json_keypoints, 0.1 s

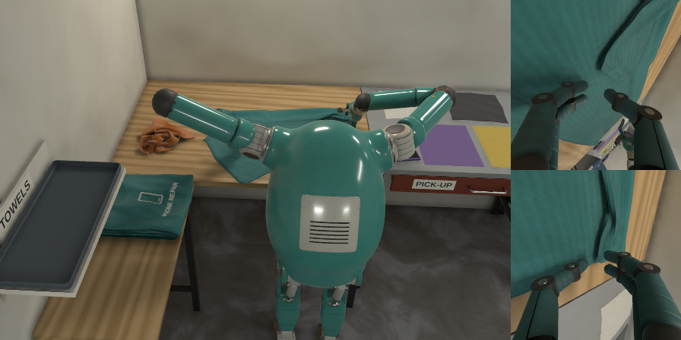R 595 -155 846, 66 9 -75, 74 9 66, 22, tips 0 -20 145, 12 20 147, -12 20 147. L 413 313 849, 53 -41 -74, 76 -16 63, 23, tips 0 21 145, 12 -19 147, -12 -19 146. Base. Camera -1302 175 2074, 77 4 -63, 5 -100 0
{"right": {"points": [516.2, -165.1, 936.2, 579.4, -156.5, 832.4, 610.9, -152.6, 860.6], "thumb": [0.0, -20.0, 145.5], "index": [11.5, 19.6, 146.8], "middle": [-11.5, 19.7, 146.7]}, "left": {"points": [349.1, 363.1, 938.2, 428.8, 309.9, 862.9, 396.4, 316.9, 835.8], "thumb": [0.0, 20.6, 145.1], "index": [11.5, -19.4, 146.6], "middle": [-11.5, -19.0, 146.4]}, "base": [0.0, 0.0, 0.000]}

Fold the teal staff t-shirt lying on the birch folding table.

{"right": {"points": [511.5, -165.2, 939.4, 574.5, -156.6, 835.5, 606.0, -152.7, 863.5], "index": [11.5, 19.2, 146.7], "middle": [-11.5, 19.4, 146.6]}, "left": {"points": [345.4, 362.6, 940.8, 424.9, 309.1, 865.4, 392.6, 316.1, 838.4], "thumb": [0.0, 20.6, 145.2], "index": [11.5, -20.0, 146.5], "middle": [-11.5, -18.9, 146.4]}}
